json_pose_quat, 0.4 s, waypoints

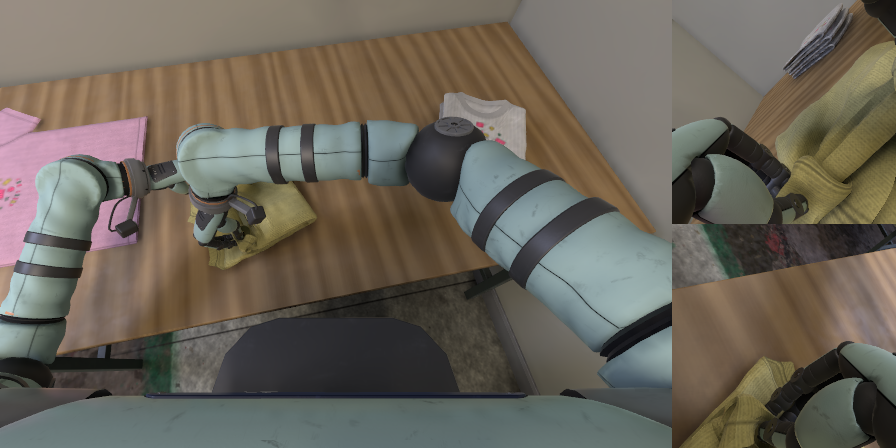R 333 184 41, 17 -28 -95, -47 82 -32, 0, tips 14 34 104, 19 46 105, 4 46 105. L 441 249 40, 20 -31 -93, -51 78 -37, 1, tips 14 -36 102, 15 -49 105, 4 -48 105. Base. Head 0 58. Camera 121 2 551, 42 0 -91, 0 -100 0
{"right": {"position": [0.333, 0.184, 0.041], "rotation": [0.044, -0.257, 0.952, -0.159], "gripper": 0.000, "thumb": [0.014, 0.034, 0.104], "index": [0.019, 0.046, 0.105], "middle": [0.004, 0.046, 0.105]}, "left": {"position": [0.441, 0.249, 0.040], "rotation": [0.053, -0.278, 0.942, -0.179], "gripper": 0.001, "thumb": [0.014, -0.036, 0.102], "index": [0.015, -0.049, 0.105], "middle": [0.004, -0.048, 0.105]}, "base": [0.000, 0.000, 0.000], "head": [0.000, 1.011]}

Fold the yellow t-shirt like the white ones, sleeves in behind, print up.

{"right": {"position": [0.330, 0.188, 0.043], "rotation": [0.038, -0.245, 0.958, -0.143], "gripper": 0.013, "thumb": [0.013, 0.027, 0.105], "index": [0.018, 0.051, 0.105], "middle": [0.004, 0.052, 0.105]}, "left": {"position": [0.439, 0.252, 0.042], "rotation": [0.049, -0.275, 0.947, -0.161], "gripper": 0.012, "thumb": [0.013, -0.026, 0.104], "index": [0.017, -0.051, 0.105], "middle": [0.004, -0.052, 0.105]}}
